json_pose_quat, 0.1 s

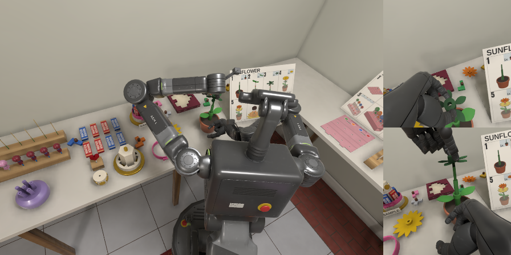R 328 115 119, 6 71 -71, 100 -9 0, 24, tips 15 20 124, 15 74 125, 7 43 74, -10 40 66, -22 39 59. L 454 108 247, 22 -36 -91, -87 -49 -1, 11, tips 15 -28 124, 15 -65 125, 7 -43 67, -10 -42 60, -21 -40 55. Base. Camera -300 252 886, 64 -5 -76, 3 -100 8
{"right": {"position": [0.328, 0.115, 0.119], "rotation": [0.259, -0.681, -0.624, -0.283], "gripper": 0.024, "thumb": [0.015, 0.020, 0.124], "index": [0.015, 0.074, 0.125], "middle": [0.007, 0.043, 0.074], "ring": [-0.010, 0.040, 0.066], "little": [-0.022, 0.039, 0.059]}, "left": {"position": [0.454, 0.108, 0.247], "rotation": [0.103, 0.844, -0.492, 0.189], "gripper": 0.011, "thumb": [0.015, -0.028, 0.124], "index": [0.015, -0.065, 0.125], "middle": [0.007, -0.043, 0.067], "ring": [-0.010, -0.042, 0.060], "little": [-0.021, -0.040, 0.055]}, "base": [0.000, 0.000, 0.000]}

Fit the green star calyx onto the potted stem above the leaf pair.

{"right": {"position": [0.328, 0.116, 0.119], "rotation": [0.258, -0.681, -0.624, -0.282], "index": [0.015, 0.073, 0.126], "middle": [0.007, 0.044, 0.073], "ring": [-0.010, 0.040, 0.065], "little": [-0.021, 0.039, 0.060]}, "left": {"position": [0.454, 0.108, 0.241], "gripper": 0.000, "thumb": [0.016, -0.032, 0.123], "index": [0.015, -0.060, 0.124], "middle": [0.007, -0.044, 0.067]}}
